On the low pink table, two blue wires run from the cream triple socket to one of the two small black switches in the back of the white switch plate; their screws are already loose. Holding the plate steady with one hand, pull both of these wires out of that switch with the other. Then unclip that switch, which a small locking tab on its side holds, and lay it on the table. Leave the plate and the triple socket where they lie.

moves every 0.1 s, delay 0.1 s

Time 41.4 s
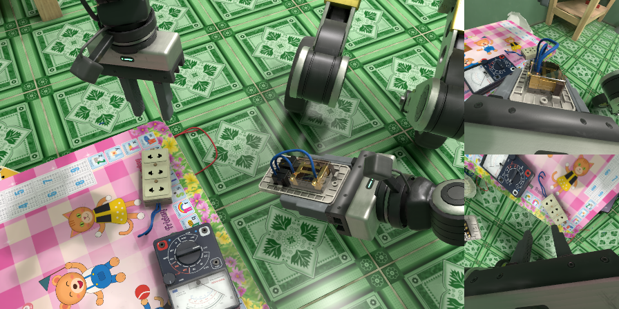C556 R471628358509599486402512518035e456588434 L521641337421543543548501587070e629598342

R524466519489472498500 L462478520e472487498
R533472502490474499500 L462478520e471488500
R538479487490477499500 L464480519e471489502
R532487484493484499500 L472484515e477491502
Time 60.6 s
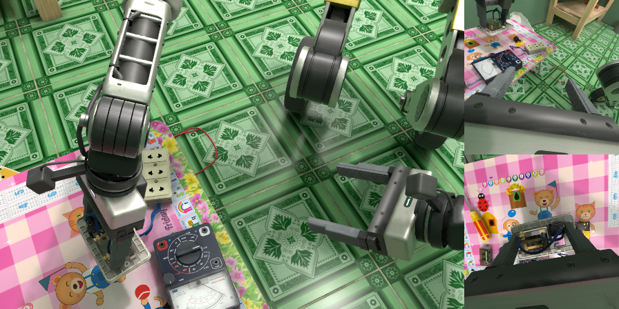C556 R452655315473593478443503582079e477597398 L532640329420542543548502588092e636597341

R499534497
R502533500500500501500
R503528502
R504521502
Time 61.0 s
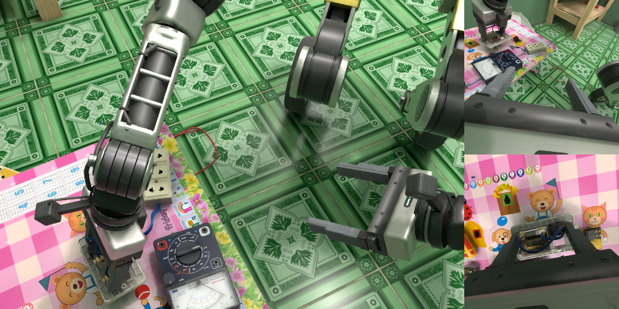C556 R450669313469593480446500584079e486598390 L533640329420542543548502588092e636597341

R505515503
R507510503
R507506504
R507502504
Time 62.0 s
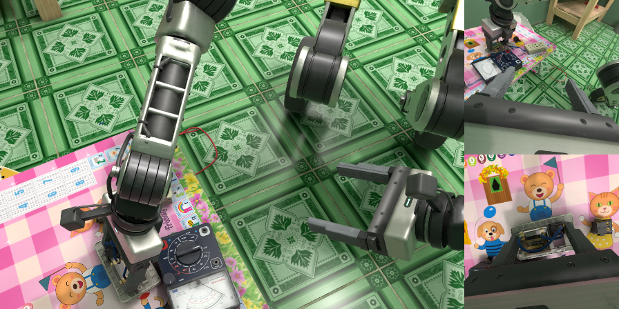C556 R454677315469593480446500584079e488602392 L533640329420542543548502588092e636597341

hold
hold
hold
R500499500
R502494501
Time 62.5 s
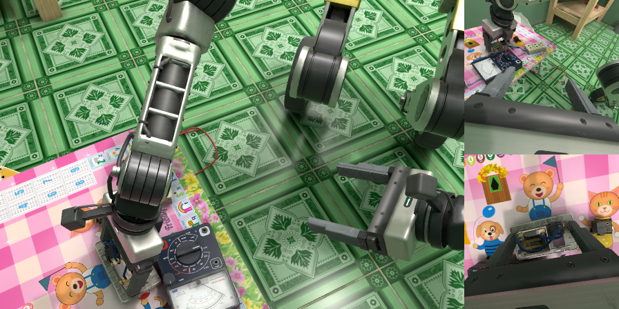C556 R454678316469593480446500584095e488602392 L533640329420542543548502588092e636597341

R505487502
R508477504e482499516
R510468506
R512464508
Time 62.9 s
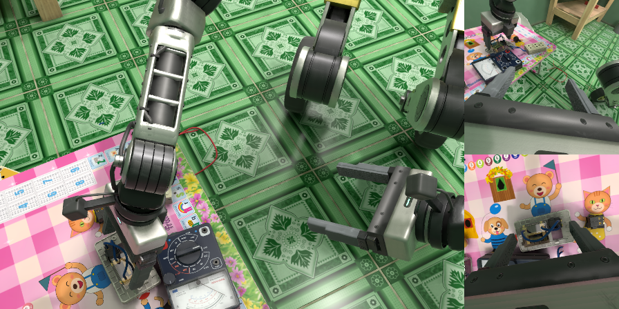C556 R457670317468593480446500584095e484603397 L533640329420542543548502587092e636597341

R513463508
R513463508
R512465507
R509472505
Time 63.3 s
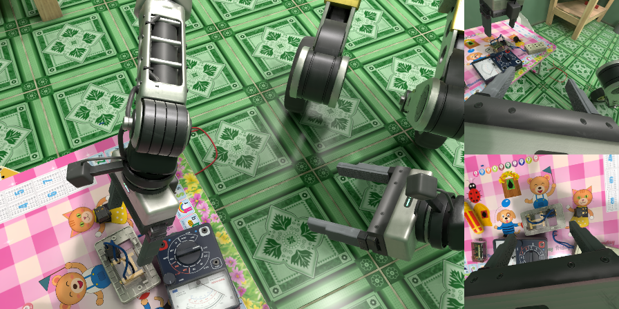C556 R461656320468593480446500584095e476601403 L533640329420542543548502587092e636597341

R506481503
R504490502
hold
hold
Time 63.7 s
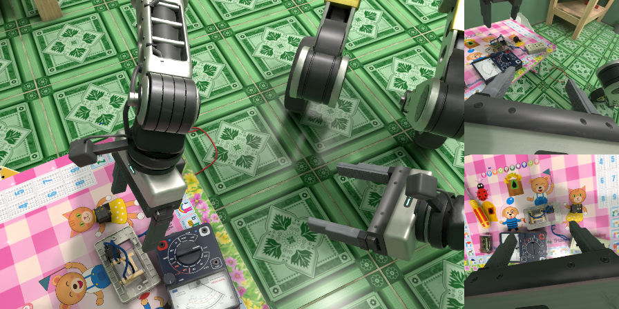C556 R465647322469593480446500584095e474599405 L533640329420542543548502587092e636597341

hold
hold
hold
hold
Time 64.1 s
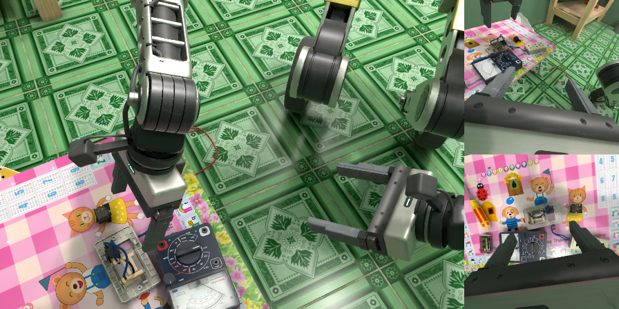C556 R465647322469593480446500584095e474599405 L533640329420542543548502588092e636597341

hold
hold
hold
hold
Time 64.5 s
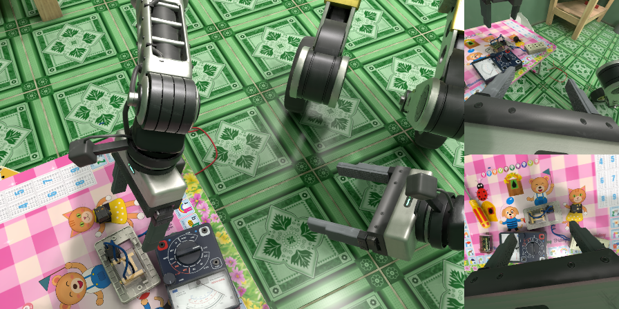C556 R464647322469593480446500584095e474599405 L533640329420542543548502588092e636597341

done
